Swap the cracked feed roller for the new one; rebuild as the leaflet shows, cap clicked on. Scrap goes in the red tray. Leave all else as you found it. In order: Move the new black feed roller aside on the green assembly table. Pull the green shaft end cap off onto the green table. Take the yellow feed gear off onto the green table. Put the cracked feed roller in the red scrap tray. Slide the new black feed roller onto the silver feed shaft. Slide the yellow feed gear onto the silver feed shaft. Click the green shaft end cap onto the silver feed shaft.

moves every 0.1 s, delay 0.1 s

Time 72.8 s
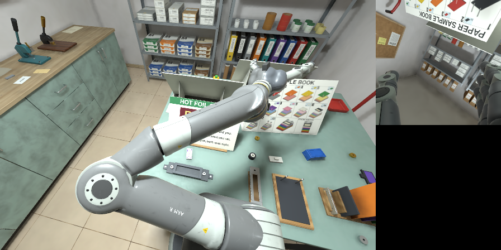C552 R585575378563507578427540555152t500408676i530590678m500590678r470590678e458582275 E512552

hold
E508501
E528503
E557505
E589508
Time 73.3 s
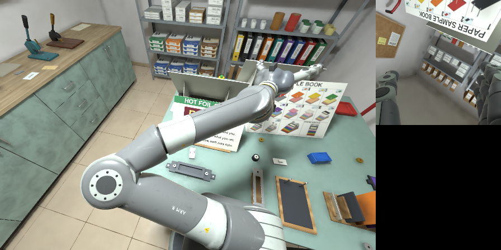C552 R595575372567507573431540560152t500408676i530590678m500590678r470590678e460582278 E516552

E617511
E639514
E652515
E655515
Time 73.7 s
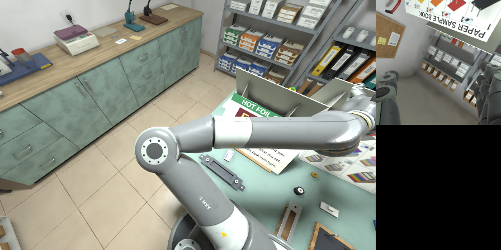C556 R658574295597507523476540589152t500408676i530590678m500590678r470590678e493581293 E550556

E650514
E635513
E612511
E582508
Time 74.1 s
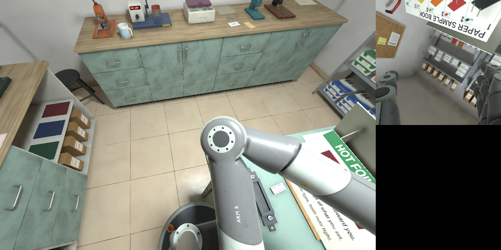C559 R665573194592507463532540586152t500408676i530590678m500590678r470590678e530580287 E585559

E548505
hold
hold
hold
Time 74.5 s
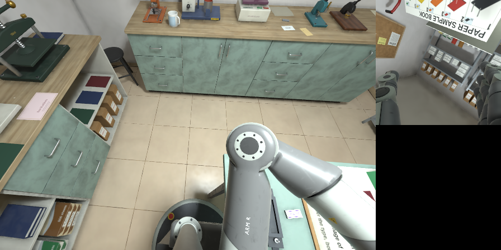C560 R657573168585507448545540580152t500408676i530590678m500590678r470590678e538579281 E595560

hold
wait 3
B494500505
B484500512
B472499521
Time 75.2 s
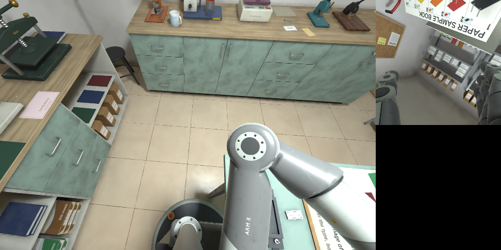C560 R657573167585507448545540580152t500408676i530590678m500590678r470590678e535579282 E595560

B462499530
B452499536
R499499501 B445498541
B440497547
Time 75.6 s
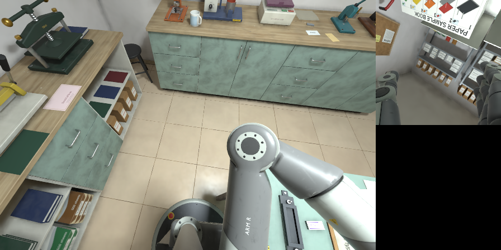C560 R657573167585507448546540579152t500408676i530590678m500590678r470590678e538579281 E595560

B437497548
B435497548
B435497548
R499500500 B439497545
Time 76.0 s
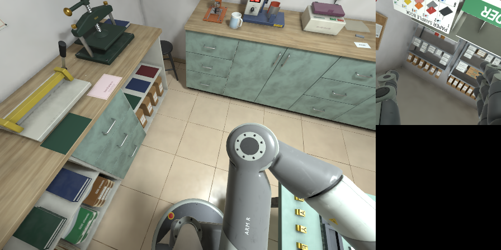C560 R657573168585507448546540579152t500408676i530590678m500590678r470590678e533579282 E595560

B444498541
B451498536
B460499531
B470499523
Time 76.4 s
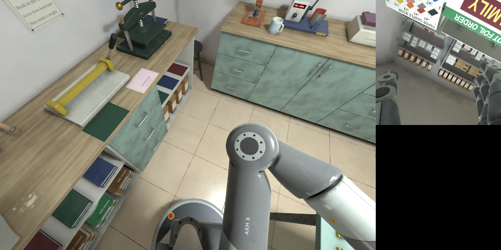C560 R657573168585507448546540579152t500408676i530590678m500590678r470590678e535579282 E595560

R502501498 B482499514
R502501498 B493500505
hold
hold
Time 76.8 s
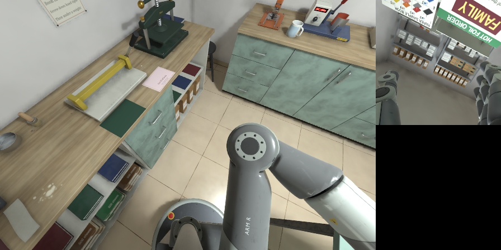C560 R657573167585507448546540579152t500408676i530590678m500590678r470590678e538579281 E595560

hold
hold
hold
hold
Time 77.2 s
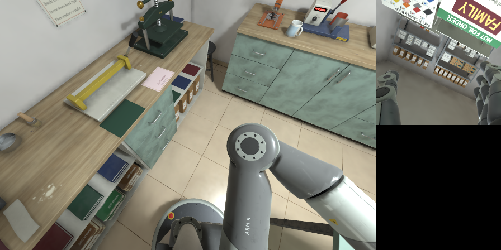C560 R657573167585507448546540579152t500408676i530590678m500590678r470590678e538579281 E595560

hold
E495499
E479498
E455496
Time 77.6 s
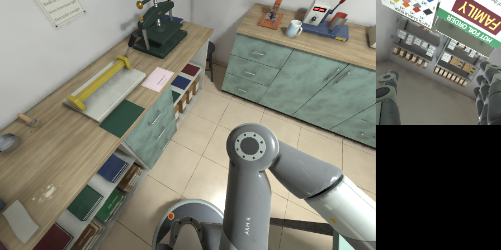C560 R657573169586507449545540580152t500408676i530590678m500590678r470590678e537579282 E594560

E427494
E400491
E376489
E356488
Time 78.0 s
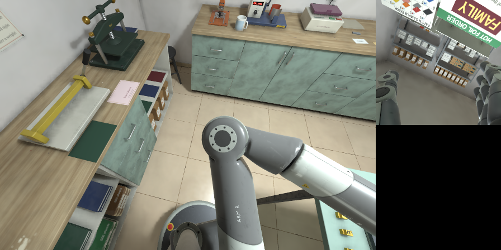C558 R670573235599507486510540591152t500408676i530590678m500590678r470590678e515580292 E571558

E342486
E334486
E331485
E334486
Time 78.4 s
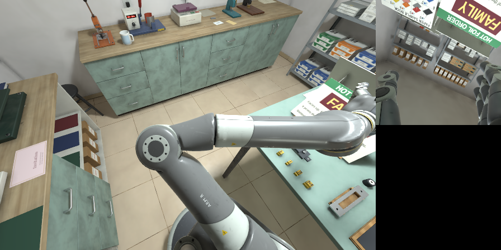C554 R627575345584507554448540575152t500408676i530590678m500590678r470590678e473581287 E530554

E344486
E359488
E380490
E404492
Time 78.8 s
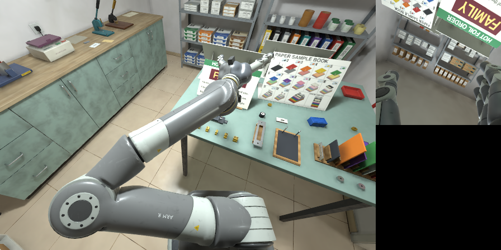C551 R534576398534507594413540529152t500408676i530590678m500590678r470590678e446582259 E494551

E433494
E462496
hold
hold
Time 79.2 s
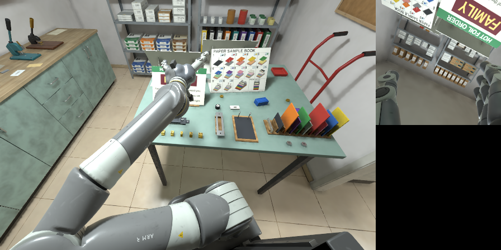C550 R496576401513507599409540509152t500408676i530590678m500590678r470590678e441582245 E481550

hold
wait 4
R500496500e500496500
R500490500e500490500
R500485500e500484500
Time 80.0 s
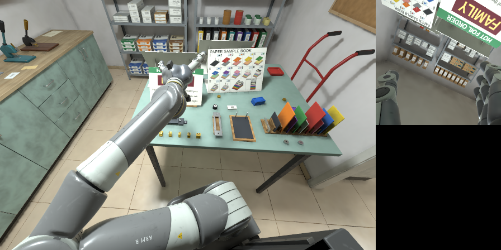C550 R494576401511507599409540508152t500408676i530590678m500590678r470590678e441582245 E480550

R501480500e500480500
R501475500e502476499
R500476500e503476499
R500479500e501478499
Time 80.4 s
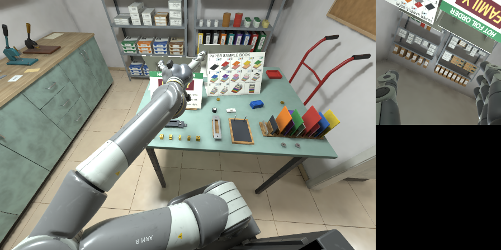C550 R494575401511507599409540508152t500408676i530590678m500590678r470590678e441582245 E480550

R500478500e500479500
R500478500e500479500
R500479500e500479500
R500480500e500480500
